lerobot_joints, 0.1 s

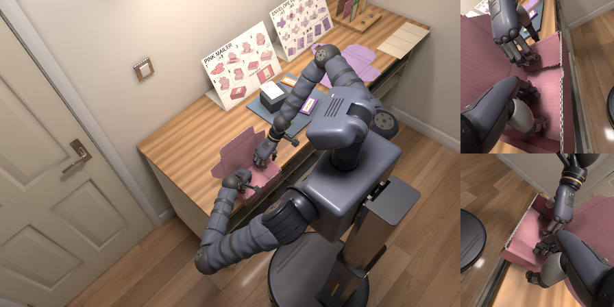R joints 103 24 -146 109 97 -6 -14, 416 -72 875, 1 -8 -100, 10 99 -7, 40, tips 15 17 124, 21 68 125, 4 75 125, -13 78 122, -28 90 109. L joints 32 41 -64 111 48 -51 -4, 419 69 837, 1 -1 -100, -46 89 -1, 43, tips 13 -19 124, 20 -78 125, 4 -76 125, -13 -77 121, -27 -79 109. Torso joints 767. Base. Camera -182 535 2184, 48 -33 -82, -68 -73 -11
{"right_j1.pos": 103.1, "right_j2.pos": 23.9, "right_j3.pos": -146.1, "right_j4.pos": 109.0, "right_j5.pos": 96.7, "right_j6.pos": -5.9, "right_j7.pos": -14.3, "right_grip.pos": 41, "right_thumb_x.pos": 15.4, "right_thumb_y.pos": 17.0, "right_thumb_z.pos": 124.5, "right_index_x.pos": 21.3, "right_index_y.pos": 68.4, "right_index_z.pos": 125.4, "right_middle_x.pos": 3.6, "right_middle_y.pos": 75.0, "right_middle_z.pos": 124.9, "right_ring_x.pos": -12.7, "right_ring_y.pos": 78.1, "right_ring_z.pos": 121.6, "right_little_x.pos": -27.6, "right_little_y.pos": 90.2, "right_little_z.pos": 108.9, "left_j1.pos": 32.1, "left_j2.pos": 41.3, "left_j3.pos": -63.8, "left_j4.pos": 110.6, "left_j5.pos": 48.4, "left_j6.pos": -51.0, "left_j7.pos": -4.0, "left_grip.pos": 44, "left_thumb_x.pos": 13.5, "left_thumb_y.pos": -19.2, "left_thumb_z.pos": 123.6, "left_index_x.pos": 20.5, "left_index_y.pos": -77.6, "left_index_z.pos": 125.4, "left_middle_x.pos": 4.0, "left_middle_y.pos": -75.9, "left_middle_z.pos": 125.1, "left_ring_x.pos": -12.5, "left_ring_y.pos": -76.9, "left_ring_z.pos": 121.4, "left_little_x.pos": -27.1, "left_little_y.pos": -78.5, "left_little_z.pos": 109.4, "t1.pos": 767.3, "forward.pos": 0.0, "left.pos": 0.0, "turn_left.pos": 0.0}

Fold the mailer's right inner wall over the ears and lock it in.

{"right_j1.pos": 100.6, "right_j2.pos": 25.9, "right_j3.pos": -141.9, "right_j4.pos": 107.5, "right_j5.pos": 103.3, "right_j6.pos": -11.7, "right_j7.pos": -24.3, "right_grip.pos": 32, "right_thumb_x.pos": 15.4, "right_thumb_y.pos": 20.6, "right_thumb_z.pos": 123.5, "right_index_x.pos": 20.8, "right_index_y.pos": 61.9, "right_index_z.pos": 124.4, "right_middle_x.pos": 3.6, "right_middle_y.pos": 71.7, "right_middle_z.pos": 125.0, "right_ring_x.pos": -12.7, "right_ring_y.pos": 77.2, "right_ring_z.pos": 121.6, "right_little_x.pos": -27.5, "right_little_y.pos": 90.3, "right_little_z.pos": 109.0, "left_j1.pos": 31.4, "left_j2.pos": 41.2, "left_j3.pos": -64.3, "left_j4.pos": 109.2, "left_j5.pos": 48.4, "left_j6.pos": -49.9, "left_j7.pos": -4.8, "left_grip.pos": 43, "left_thumb_x.pos": 15.4, "left_thumb_y.pos": -19.3, "left_thumb_z.pos": 123.8, "left_index_x.pos": 20.7, "left_index_y.pos": -75.2, "left_index_z.pos": 125.4, "left_middle_x.pos": 4.0, "left_middle_y.pos": -76.0, "left_middle_z.pos": 125.0, "left_ring_x.pos": -12.5, "left_ring_y.pos": -77.0, "left_ring_z.pos": 121.3, "left_little_x.pos": -27.2, "left_little_y.pos": -78.7, "left_little_z.pos": 109.4, "t1.pos": 765.8, "forward.pos": 0.0, "left.pos": 0.0, "turn_left.pos": 0.0}
